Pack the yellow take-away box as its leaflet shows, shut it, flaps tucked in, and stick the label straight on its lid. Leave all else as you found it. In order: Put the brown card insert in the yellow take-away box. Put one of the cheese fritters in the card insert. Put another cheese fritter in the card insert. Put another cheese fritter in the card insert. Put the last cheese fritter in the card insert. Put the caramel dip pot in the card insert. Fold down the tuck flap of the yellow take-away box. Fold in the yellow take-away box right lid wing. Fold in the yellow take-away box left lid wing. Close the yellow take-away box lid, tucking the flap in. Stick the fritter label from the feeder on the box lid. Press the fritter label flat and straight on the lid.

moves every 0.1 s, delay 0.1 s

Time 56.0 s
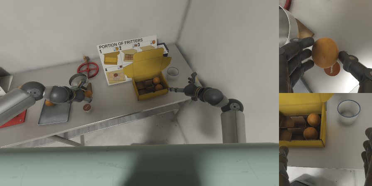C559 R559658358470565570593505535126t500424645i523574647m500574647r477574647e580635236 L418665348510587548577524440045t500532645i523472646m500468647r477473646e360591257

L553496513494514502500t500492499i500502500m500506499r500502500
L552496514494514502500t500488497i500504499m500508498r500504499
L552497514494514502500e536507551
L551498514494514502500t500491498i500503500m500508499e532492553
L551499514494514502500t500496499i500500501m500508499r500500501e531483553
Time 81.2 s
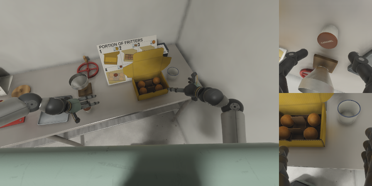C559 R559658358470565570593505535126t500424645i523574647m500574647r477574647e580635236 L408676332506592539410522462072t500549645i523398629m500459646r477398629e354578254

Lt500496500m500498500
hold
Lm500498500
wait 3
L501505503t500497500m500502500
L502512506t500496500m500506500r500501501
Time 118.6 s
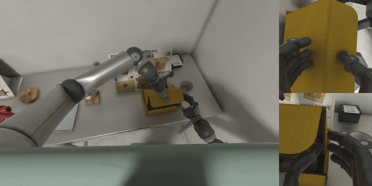C559 R563671339470527591593489534015t500482645i523515646m500514646r477518646e624602231 L533655343551586501519490402047t500532645i523468646m500468646r477467646e430601313

R518491478491482500500
R529490492491480499500t500496500r500503500
R536492506493479498500
R529494515498478495500r500498500
R514498518504478491500i500501500
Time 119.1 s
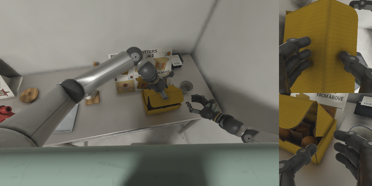C559 R576668336443539572577493564029t500476645i523522646m500522646r477525646e636579240 L533655343550586501519490402047t500532645i523467646m500468646r477467646e430601313

R502500519509478488500
R495501521512478487500
R492501523512479487500
R491502525512478486500
R490502526512478486500
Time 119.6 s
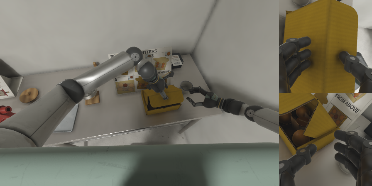C559 R575668347426543553541466585029t500476645i523523646m500523646r477523646e634583249 L533655343551586501519490402047t500532645i523467646m500468646r477467646e429601313

R489502527513478487500
R488502527513478486500
R488502527512478486500
R488501527512478486500
R487501527513478486500
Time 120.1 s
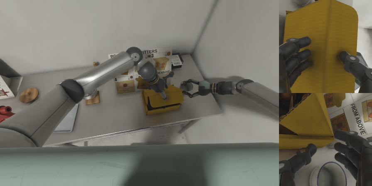C559 R570671362420552531494441581029t500476645i523523646m500523646r477523646e627589270 L533655343550586501519490402047t500532645i523467646m500468646r477467646e429601313

R487502526513478486500
R486502525512479486500
R486502524512479486500
R486502522513478486500
R486503519513479486500
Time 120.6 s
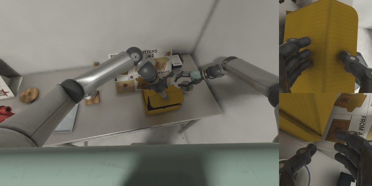C559 R563673376426566513449432553029t500476645i523523646m500523646r477523646e612585297 L533655342551586501519490402047t500532645i523467646m500468646r477467646e430601312

R485503518513478486500
R485504514512479486500
R484505511512480487500
R483511504509485490500
R483517499506491493500
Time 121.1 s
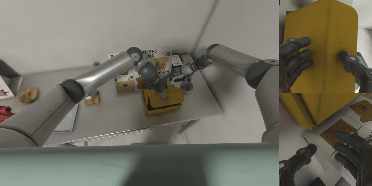C559 R556677384441581504420441511029t500476645i523523646m500523646r477523646e596579313 L533655342551586501519490402047t500532645i523467646m500468646r477467646e430601312

R484521494503496497500e487508504 L500502497502500500500
R486520491e490511501 L500504496506500501500
R492516490 L499506496511500502500
R498510491 L499507497514500503500
R499504494 L499507497516500503500t500496499i500503500m500503500r500504500
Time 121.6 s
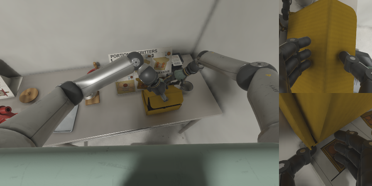C559 R550688381444583503417444505029t500476645i523523646m500523646r477523646e591583314 L533657342548587513519505402047t500532644i523467646m500468646r477468646e428604311

L499506498516500503500
L499506499517500503500i500503500m500503500
L499507500517500503500t500497500i500503500m500503500r500503500e493503497
L499507500517500503500e493500498
L498506500517500504500e493499499
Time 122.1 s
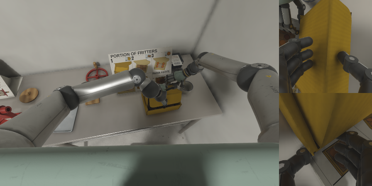C559 R550688381444583503417444505029t500476645i523523646m500523646r477523646e592584314 L534660342544582536517532407040t500529644i523471646m500471646r477472646e425606309

L498505500513499503500t500497500i500502500m500502500r500502500e495497501
L498503501507499501500e497497502
hold
hold
L499499499500500500500
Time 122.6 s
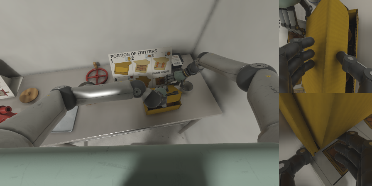C559 R550688381444583503417444505029t500476645i523523646m500523646r477523646e591584314 L534662342542577548517546413036t500527643i523473646m500473646r477474646e423606309

Ri500499500
hold
hold
hold
L498503504506500501500
R498499498 L498505506510499502500
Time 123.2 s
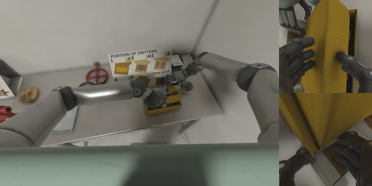C559 R550688381444583503417444505029t500476645i523523646m500523646r477523646e591584314 L534661341542577549516546413036t500527643i523473646m500474646r477474646e423606308

L497505506511499502500
L498503504510500502500
L498502503507500501500
hold
Ri500500501
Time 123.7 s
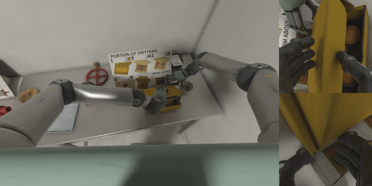C559 R550688381444583503417444505029t500476645i523523646m500523646r477523646e591584314 L533664343539570560515559421036t500527643i523473646m500474646r477474646e423601312

hold
hold
R499499499 L499499499500500500500
hold
Lt500497500i500502500m500502500r500502500
hold
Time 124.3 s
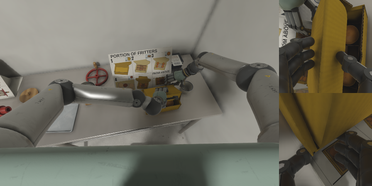C559 R550688382444583503417444505029t500476645i523523647m500523646r477523646e591584314 L533663342540570560515559421033t500526644i523475646m500475646r477474647e423601312

Ri500500499
hold
R499499497 L499499502
L499499503
R499499497 L499499503
hold
L499499502
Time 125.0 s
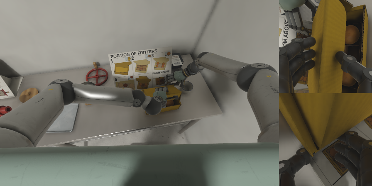C559 R550688381444583504417444505029t500476645i523523646m500523646r477523646e591584314 L533663342540570560515559421033t500526644i523475646m500475646r477475646e423601312

hold
Ri500501500
L499501500502500500500t500499500r500501500
L500504498504500500500t500501500r500499500
L501508496505500501500i500499500m500499500
L501510494506500501500t500502500
R499498497 L501511493507500501500t500502500i500498500m500498500r500500499
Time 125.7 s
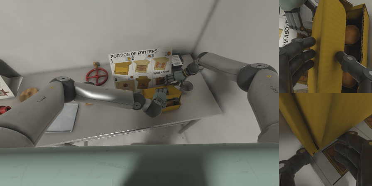C559 R550688381444583504417444505029t500476645i523523646m500523646r477523646e592584314 L534665341539567563515563423034t500526643i523475646m500475646r477473647e425598314

L501512494508500501500t500503500i500497500m500497500r500499500
L501512494508499501500m500498500
L500511494507499501500
L500511495507500501500r500502500
L500512496507500501500t500501501
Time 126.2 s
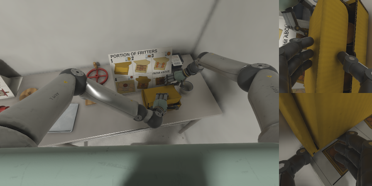C559 R550688381444583504417444505029t500476645i523523646m500523646r477523646e592584313 L534671338537560571514572432040t500530643i523472646m500472646r477469647e436592318

R500494500 L500508498501500500500
R502487503 L500502498491501498500r500504499
R506482505501501500500 L499497499483501497500t500499500e458523488
R508481505501504501500 L498494500478501496500r500506499
R512483504502509504500i500499500 L498493501475501495500t500497499r500507499e463534474
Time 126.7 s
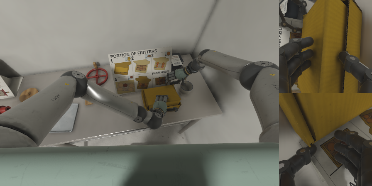C559 R551684383444583504417444505029t500476645i523524646m500523646r477523646e593581314 L535674336538564566514567427043t500532644i523472646m500472646r477468647e433596316

R517487503504515507500 L497494501473501494500r500508499e480526477
R522492505505520509500 L498495500473500495500t500498500e494516486
R525493511506523509500 L498498499476500496500r500507499e503507495
R523494516506523509500 L498501499480500496500t500499500r500507499
R522495522506523510500 L498504500484500497500
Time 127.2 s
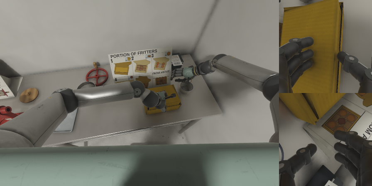C559 R563677389440573531431432526029t500476645i523523646m500523646r477523646e611585298 L534672337546584528517522404040t500529644i523472646m500472646r477471646e424608307

R520497525506523510500 L498507499488500498500r500506499
R520498526506524509500 L498510500492500498500
R517499526506524509500 L499510499495500499500
R514500525507523510500 L499508499r500502500
R510501522507523509500 L500505499499500499500r500501500
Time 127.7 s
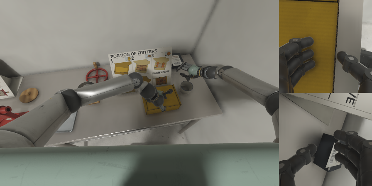C559 R574676402447560560457420542029t500476645i523523646m500523646r477523646e612593292 L534676336548587513517505402039t500529644i523472646m500472646r477475646e426609306

R507501518506523509500 L499503499r500499501
R502501514506522509500 Lr500498501
R500501509505519507500 L499503499r500498502
R498501504503513505500 Lr500497502
R498500501502506502500 Lr500496502
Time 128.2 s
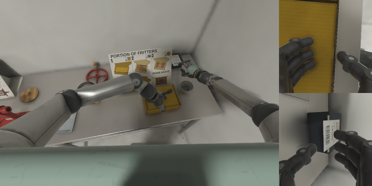C559 R578677412468545583489411544029t500476645i523523646m500523646r477523646e607604286 L534676337549586513518504402039t500529644i523472646m500472646r477475645e426609307

Lr500495502
hold
Lr500494502
R498501500t500502500i500498500m500498500r500498500 L499499500t500499501i500502501m500502501r500499502
R497506503t500501500i500500501m500501500r500501500 L499490500t500497501i500504500m500504500r500502501
R495509507t500504499i500498500m500499500r500499500 L495482504499498498500i500504500m500504500r500503501
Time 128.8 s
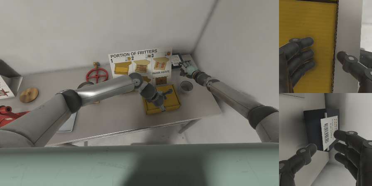C559 R578678413472543586493410543028t500476645i523522646m500522646r477522646e605607287 L534676336549587512517504402038t500529644i523472646m500473647r477474646e426608307

R493509509t500502500m500499500r500498500 L485480513498495495500t500496501i500505500m500505500r500505500e484492503
R493507510t500501500m500500501r500499500 L477483521496492493500t500496500i500504500m500505500r500505500
R493503512t500504499i500497499m500498500r500498500 L472488526495490491500t500495500i500504500r500505500
R494500513t500501500i500498500 L470492527495488490500t500495500i500504500m500505500r500505500
R495499510t500501500i500499500m500499500r500499500 L469493528495488490500t500495500i500504500m500505500r500505500
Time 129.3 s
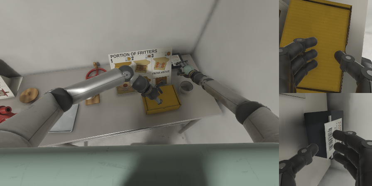C559 R575682419472543586493410543024t500479644i523520646m500521647r477521646e595608294 L524668347556581514531495405027t500523645i523478646m500479646r477481647e413607305

R496498507t500505499i500498500m500497500r500497500 L471493527496489491500t500495500i500504500m500505500r500505500
Rt500500501i500500501m500498500r500499500 L476494522497491492500t500495500i500504500m500505500r500505500
Rt500502500i500499500r500499500 L483495515498494494500t500495500i500504500m500505500r500505500
Rt500498501i500501500 L491497508t500495500i500504500m500505500r500504500
L498499501500499500500t500495500i500504500m500504500r500503500
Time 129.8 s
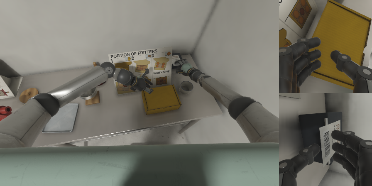C559 R574683422472543586493410543020t500481644i523519647m500519646r477519646e593608296 L513665359564574518544483412014t500517645i523483646m500486647r477487647e405607301

Lt500496500i500504500m500503500
Lt500499500i500501500m500501500
R499498499 Lt500497499i500501500m500502499r500502499
Lt500499500m500501500r500501500
L499500498m500500501
L500500498t500496499i500502500m500502500r500502500
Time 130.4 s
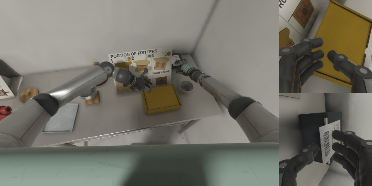C559 R574683422472543586493410543021t500480645i523519646m500519646r477519646e593608296 L512665359564574519545483412004t500512644i523487646m500490646r477491646e405607301

Lt500492497i500504499m500504499r500504499
Lt500500501i500502500m500500499r500499500
Lt500502501m500499500
Rt500501500i500499500
Rt500504500i500496500m500496500r500496500
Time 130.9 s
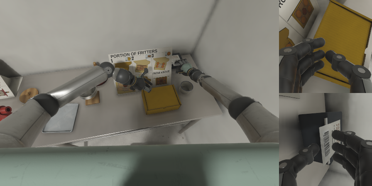C559 R574683422472543586493410543021t500480645i523519646m500519646r477519646e593608296 L512665359564574519545483412001t500509644i523490646m500491646r477491646e405607301

Rt500505500i500495500
Rt500505500i500495500m500495500r500496500
Rt500505500i500495500m500495500r500496500
Rt500505500i500495500m500495500r500496500
Rt500505500i500495500m500495500r500496500
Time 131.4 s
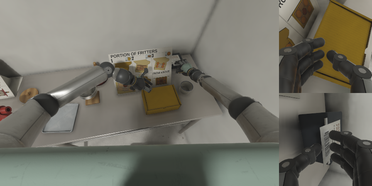C559 R574683422472543586493410543010t500486645i523513647m500513646r477514646e593608296 L512665359564574519545483412003t500511645i523490646m500491646r477490647e405607301

Rt500505500i500495500m500495500r500496500
Rt500505500i500495500m500495500r500496500
Rt500505500i500495500m500495500r500496500
Ri500496500m500498500r500496500
R500496497t500501499i500500499m500500499r500498500
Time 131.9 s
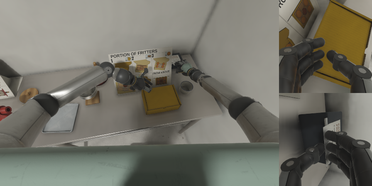C559 R574683422472543586493410543000t500491645i523508647m500508647r477510646e593608296 L512665359564574519545483412003t500511645i523490646m500491646r477490647e405607301

R500492496t500505497i500498498m500497498r500499499
R500487493t500509496i500496498m500495498r500498499
R501481491t500511495i500494498m500493498r500496498e520492492
R501477492t500509496e520489493
R500473494m500492497
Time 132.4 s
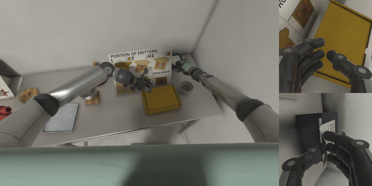C559 R575676420472543586493410543000t500494644i523503645m500508647r477506645e602605291 L512665359564574519545483412003t500511645i523490646m500491646r477490647e405607301

R499470494m500491496r500498499
R500467491
R503471484
R505476475
R505479464501500500500
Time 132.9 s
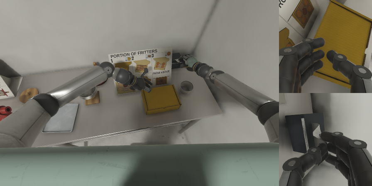C559 R576662416472544586493410543000t500495644i523501644m500508647r477504644e612599285 L512665359564574519545483412003t500511645i523490646m500491646r477490647e405607301

R504481455m500490496
R499485452501499501500e526482469
R493488452502499501500e522482472
R485491452
R479494454501500500500
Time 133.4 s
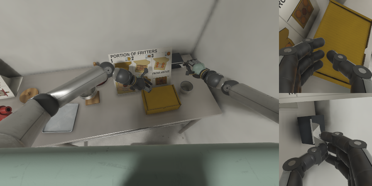C559 R576653393472542586493409542000t500495644i523501644m500508647r477504644e627590268 L512665359564574519545483412003t500511645i523490646m500491646r477490647e405607301

R475496457
R471499458501500500500
R467501459502500500500 L499499499
R464503461
R462505464501499501500
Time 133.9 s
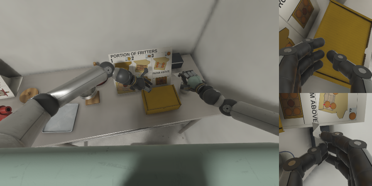C559 R562652370472541587493409540000t500495644i523501644m500508647r477504644e631588258 L512665359564574519545483412003t500511645i523490646m500491646r477490647e405607301

R462506467502499501500
R460508467e485527496
R460509467502500500500
R465508471
R475506478
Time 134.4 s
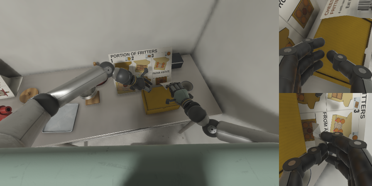C559 R541656351471538588494408538000t500495644i523501644m500508647r477504644e624601254 L512665359564574519545483412003t500511645i523490646m500491646r477490647e405607301

R485504486501500500500
hold
hold
Rt500506498m500489496
hold
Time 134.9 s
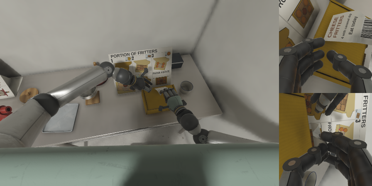C559 R534658345471537588494407537000t500495644i523501644m500508647r477504644e620607252 L512665360564574519545483412003t500511645i523490646m500491646r477490647e405607301

R500503498 L503500499
R500509498499500500500 L508502500
R500514497497499499500 L512505500500499500500
R500517497496499499500 L515506501e514501505
R501517496496499499500 L515506501e513500505
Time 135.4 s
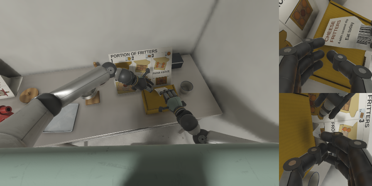C559 R534663345470540587493408540000t500495644i523501644m500508647r477504644e620608252 L516667360564574519545483413003t500511645i523490646m500491646r477490647e410608303

R500515495496500499500 L511504501500499500500
R500514494496500499500 L506502500
R500513492495500499500
R500511493496500499500
R500508494497500499500
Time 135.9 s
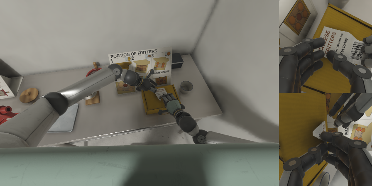C559 R535671342471547584491412546000t500495644i523501644m500508647r477504644e619608252 L521669361564574520546483413003t500511645i523490646m500491646r477490647e413609303

R499504496498500500500
Ri500499500m500488495r500499500
hold
hold
L506500499
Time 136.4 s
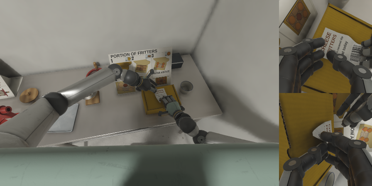C559 R535673341471549582491413549000t500495644i523501644m500508647r477504644e619609252 L521669360564574520546483413003t500511645i523490646m500491646r477490647e413609303

L514502499
L520503500
L523504500
L523504500
L520504500
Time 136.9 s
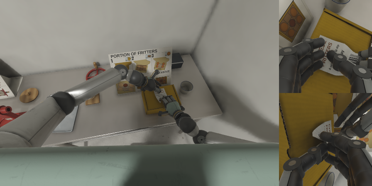C559 R535673341471549582491413549000t500495644i523500644m500508647r477503644e619608252 L529670361564574519546483413003t500511645i523490646m500491646r477490647e420610305

L513505500
L506507499
L501508499
L499508499
L499508499
